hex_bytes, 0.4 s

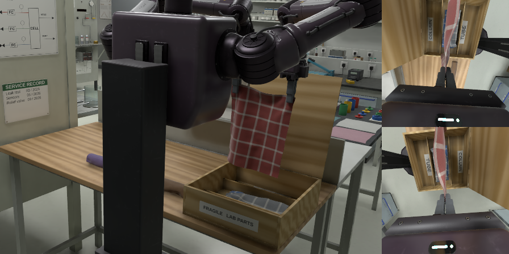R 342 269 1324, 0 100 0, 58 0 82, 2. L 175 268 1442, -1 100 0, -58 0 -81, 2. Base. Camera 1544, 1 28 96, 100 -4 0

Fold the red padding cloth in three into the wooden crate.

800800800800800800FFF800800800800800800FFF7FF6B17FF
